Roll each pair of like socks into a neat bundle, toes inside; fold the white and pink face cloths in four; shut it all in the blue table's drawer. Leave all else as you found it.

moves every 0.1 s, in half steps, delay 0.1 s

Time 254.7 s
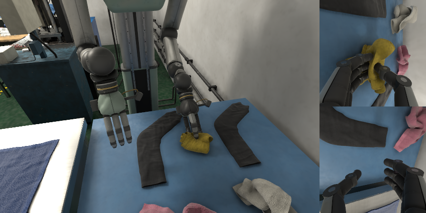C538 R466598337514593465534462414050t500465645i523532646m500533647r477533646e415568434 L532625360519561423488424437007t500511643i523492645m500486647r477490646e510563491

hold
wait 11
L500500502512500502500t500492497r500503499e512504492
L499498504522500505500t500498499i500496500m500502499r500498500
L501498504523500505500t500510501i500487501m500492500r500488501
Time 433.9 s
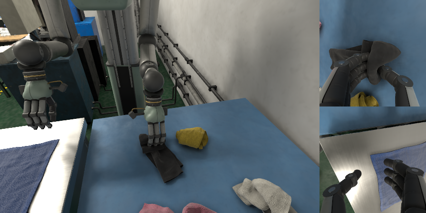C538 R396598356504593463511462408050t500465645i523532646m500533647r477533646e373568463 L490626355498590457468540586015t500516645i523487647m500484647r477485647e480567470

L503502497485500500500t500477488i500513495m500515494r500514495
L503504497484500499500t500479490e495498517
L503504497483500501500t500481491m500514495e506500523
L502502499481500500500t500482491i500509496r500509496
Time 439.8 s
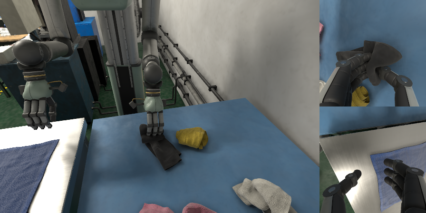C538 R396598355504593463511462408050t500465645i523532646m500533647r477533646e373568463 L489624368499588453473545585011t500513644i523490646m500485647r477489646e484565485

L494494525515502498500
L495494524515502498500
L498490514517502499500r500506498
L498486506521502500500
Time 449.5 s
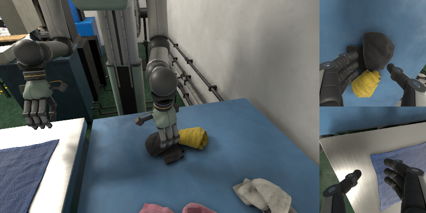C538 R396598356504593463511462408050t500465645i523532646m500533647r477533646e373568463 L498613354500600505462495592065t500542645i523460646m500459647r477460647e497565443

L486508538475506499500
L489512534475504499500
L494518525475502501500
L497524516473500500500
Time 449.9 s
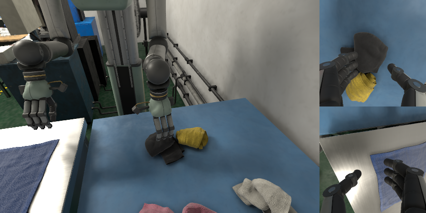C538 R396598355504593463511462408050t500465645i523532646m500533647r477533646e373568463 L496615361501599486465513593066t500542645i523459646m500459647r477459647e494568461

L497526510475500499500
L498530508478500497500
L499534504486500498500
L499536502
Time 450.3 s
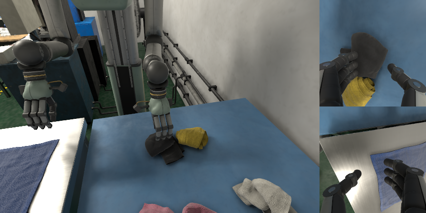C538 R396598356504593463511462408050t500465645i523532646m500533647r477533646e373568463 L495622362501595470465529589066t500542645i523459646m500459647r477459647e488568470

L499524502
hold
hold
hold
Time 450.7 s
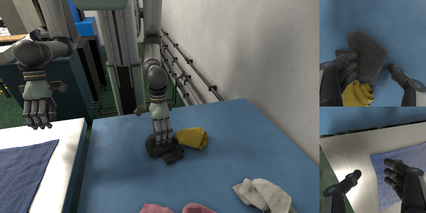C538 R396598355504593463511462408050t500465645i523532646m500533647r477533646e373568463 L495626362502595469466530589066t500542645i523459646m500459647r477459647e487568470

hold
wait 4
L502500501498500501500t500498500i500502500m500502500r500502500
L502500499t500495500i500505500m500505500r500505500
L501500496498500501500t500491500i500509500m500509500r500509500
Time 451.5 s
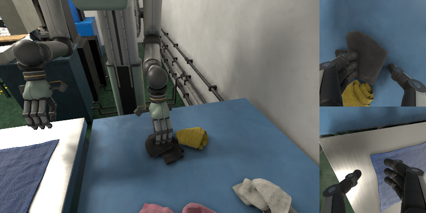C538 R396598355504593463511462408050t500465645i523532646m500533647r477533646e373568463 L496626362501595468465531589065t500542645i523460646m500459647r477459647e486568471

L502500494496500499500t500489500i500511500m500511500r500511500
L501500496494500498500t500488500i500512500m500512500r500512500
L503500497494500500500t500488500i500512500m500512500r500512500
L503500497494500500500t500488500i500512500m500512500r500512500
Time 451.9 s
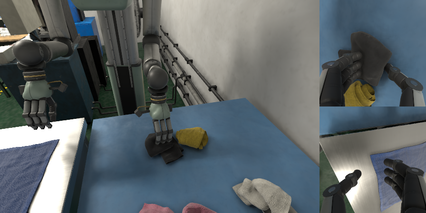C538 R396598355504593463511462408050t500465645i523532646m500533647r477533646e373568463 L496626360502594465466533588043t500531645i523471646m500470647r477470647e485568471

L501500496494500500500t500488500i500512500m500513500r500513500
L501502496494500500500t500488500i500512500m500513500r500513500
L503502497492500500500t500495499i500502500m500503499r500504499
L503502497492500500500t500485495i500507498m500509497r500509497
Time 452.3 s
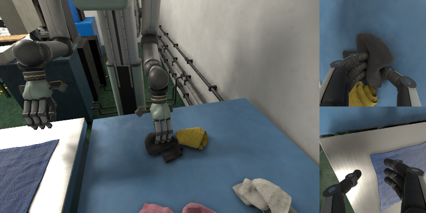C538 R396598356504593463511462408050t500465645i523532646m500533647r477533646e373568463 L497626359502592460466538586020t500520645i523484647m500482648r477481648e483567472

L501502496492500500500t500477490i500512496m500514495r500514495
L501502496489500501500t500476489i500514495m500515495r500515495
L503504497487500500500
L502504499487500500500m500515495r500511496
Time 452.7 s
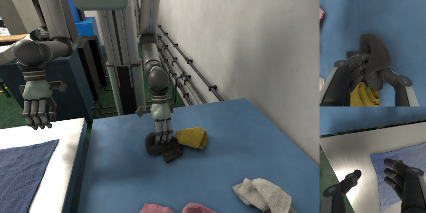C538 R396598355504593463511462408050t500465645i523532646m500533647r477533646e373568463 L497626358502589454466544583011t500512643i523489645m500483647r477487645e480567474

L503504497485500500500
L503504497484500499500e497498518
L503504497482500499500e511498524
L503504497477500499500i500509496e522498530
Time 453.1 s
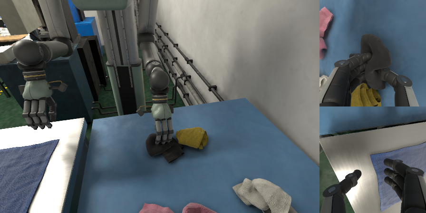C538 R396598356504593463511462408050t500465645i523532646m500533647r477533646e373568463 L498626357502583444466553577011t500511643i523489645m500483647r477488645e480566478

L502504499475500501500
L502504501483500501500
hold
hold
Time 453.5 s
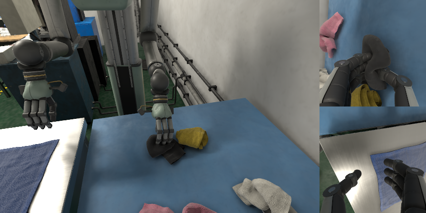C538 R396598356504593463511462408050t500465645i523532646m500533647r477533646e373568463 L498626356503574433466564569011t500511642i523489645m500482647r477488645e481566482

hold
hold
hold
hold
hold
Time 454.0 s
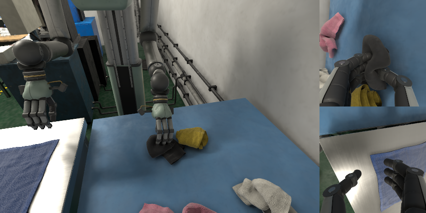C538 R396598356504593463511462408050t500465645i523532646m500533647r477533646e373568463 L498627356503574433466564569011t500511642i523489645m500482647r477488645e481566482

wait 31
L493486508509504499500
L489470515518506497500
L491460516518506497500
L495458515516504496500
